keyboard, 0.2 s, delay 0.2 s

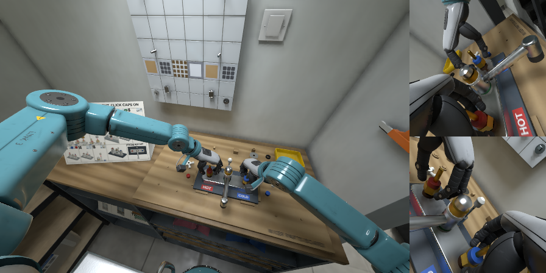R 169 496 290, -1 100 0, -16 0 99, 33, tips 15 23 124, 24 71 126, 6 71 125. L 19 497 327, -1 100 0, -99 -1 -16, 34, tips 15 -22 124, 24 -71 125, 7 -71 126. Base. Camera 579, 0 67 74, 100 0 0

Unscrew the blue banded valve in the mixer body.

R> e16 x1 L> e16 x1
